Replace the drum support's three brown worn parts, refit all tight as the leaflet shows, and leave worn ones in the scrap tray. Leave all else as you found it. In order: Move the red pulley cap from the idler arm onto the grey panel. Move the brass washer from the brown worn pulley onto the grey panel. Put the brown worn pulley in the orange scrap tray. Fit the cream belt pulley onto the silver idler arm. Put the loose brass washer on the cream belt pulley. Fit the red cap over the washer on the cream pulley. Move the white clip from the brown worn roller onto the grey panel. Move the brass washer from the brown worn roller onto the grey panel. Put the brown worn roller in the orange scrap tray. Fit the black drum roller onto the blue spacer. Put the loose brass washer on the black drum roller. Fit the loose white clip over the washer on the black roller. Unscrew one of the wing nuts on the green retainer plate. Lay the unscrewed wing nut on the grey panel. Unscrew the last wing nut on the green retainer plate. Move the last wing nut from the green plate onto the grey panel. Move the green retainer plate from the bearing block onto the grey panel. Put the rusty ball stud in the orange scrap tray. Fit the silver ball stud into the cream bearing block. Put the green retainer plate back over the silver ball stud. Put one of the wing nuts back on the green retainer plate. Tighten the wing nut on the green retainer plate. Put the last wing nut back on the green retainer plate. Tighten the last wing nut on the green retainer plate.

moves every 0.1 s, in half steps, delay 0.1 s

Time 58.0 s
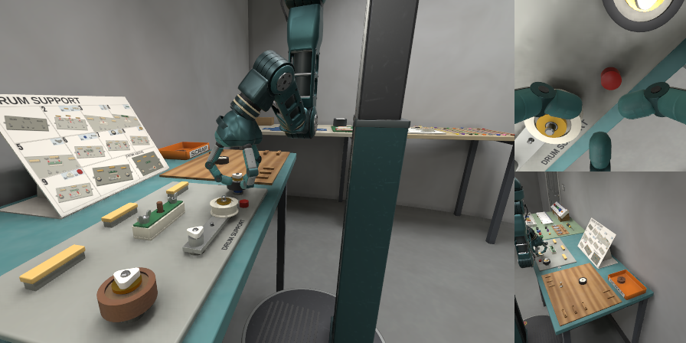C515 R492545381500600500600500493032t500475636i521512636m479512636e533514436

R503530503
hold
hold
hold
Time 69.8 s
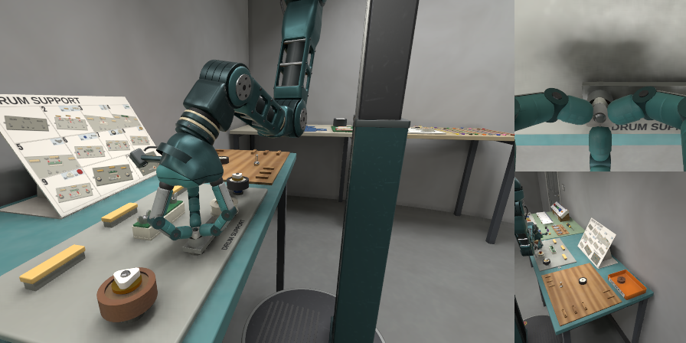C515 R475550338499600498571502571014t500484635i514508635m487508636e518509407

R500536502
R502538500
hold
R500530500505500497500
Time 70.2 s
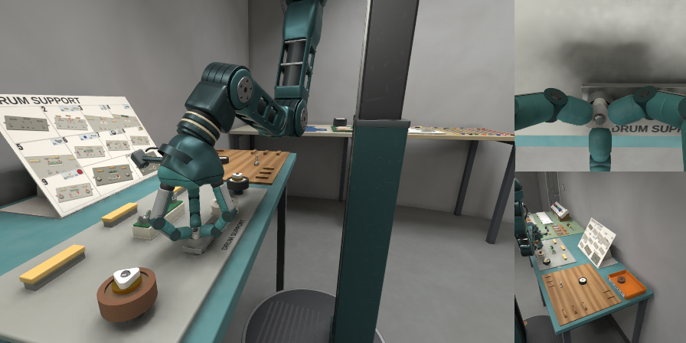C515 R475550338499600498571503571015t500484635i514508634m487508635e518509407

R500518500
R500508500
R500500500
R500496502
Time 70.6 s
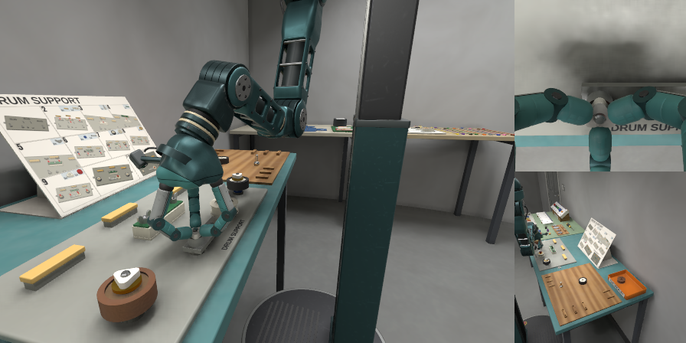C515 R475550338500600500571500571014t500484635i514508635m487508636e518509407

hold
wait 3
Rt500512491i483490486m517490486
R502498500t500500499i499500500m501500500
Rt500499500i501500500m499500500
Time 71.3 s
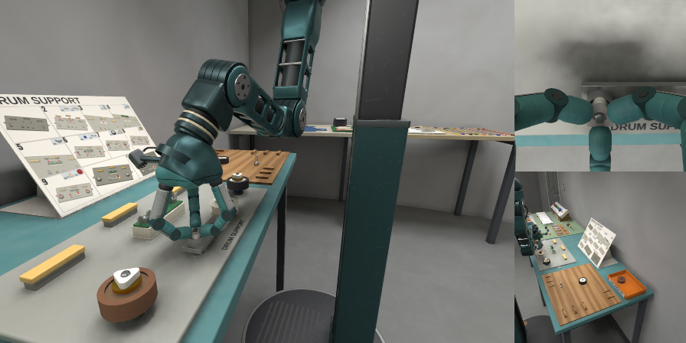C515 R475550338500600500571500571014t500484636i513508636m487508636e518509407

Rt500498500i501501500m499501500
Rt500497500i502501500m498501500
R500498500t500497500i503502500m497502500
R500486500t500493500i506504500m493504500
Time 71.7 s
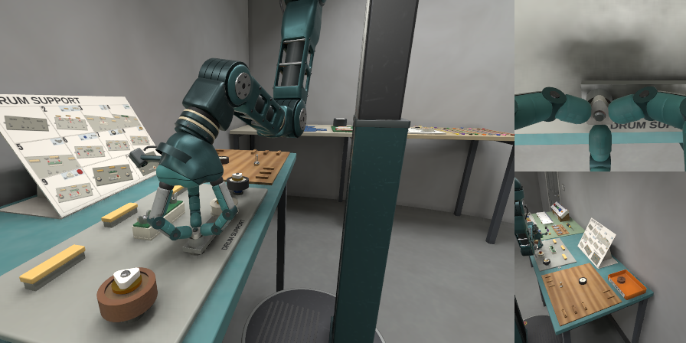C515 R475549338500600500571500571018t500482636i515509636m486508636e518509407

R497474497t500494501
R489466474
R480466445500498500500
R472472421
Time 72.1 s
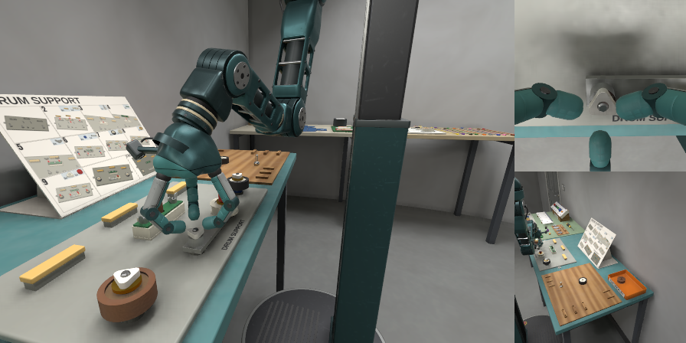C515 R474544335500600500571500571031t500476636i520512636m480512636e515506401

R466476407
R464482406
R467486411498498500500
R475490432
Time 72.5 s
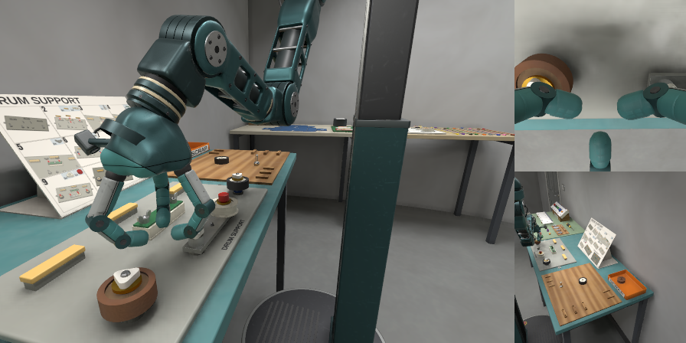C515 R467540316501600501570499571032t500475637i521512636m479512636e507496384

R481492451
R490498476
hold
R500500500
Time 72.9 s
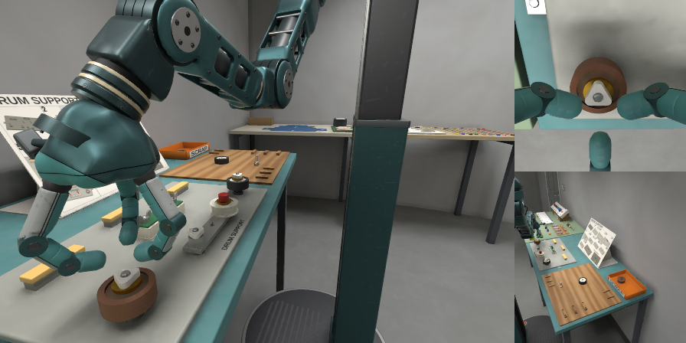C515 R464538307500600500569500572032t500475637i521512636m479512636e505491379

hold
R500502500
R500518502
R500532502
